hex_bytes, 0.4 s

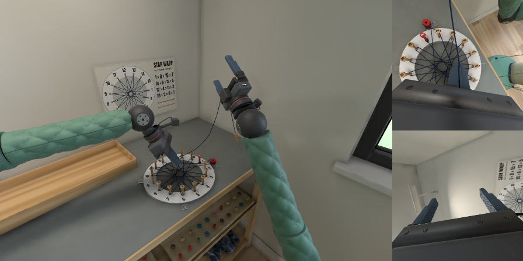R 89 128 652, -35 -57 74, -25 82 51, 100. L -73 434 562, 53 85 0, -3 2 -100, 0. Base. Head -6 28. Camera 549, 0 48 88, 100 0 0

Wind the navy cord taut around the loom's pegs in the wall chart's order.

9457BC8098017FA7F81817F282580B7F57F27F6FF27F680880C800800
